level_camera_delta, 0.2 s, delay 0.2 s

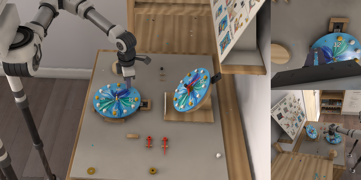R -45 1024 1089, 1 100 0, 19 0 -98, 12. Base. Camera 1089, -1 70 72, 100 1 0

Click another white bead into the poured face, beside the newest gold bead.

R500512500500500500488 B500500500
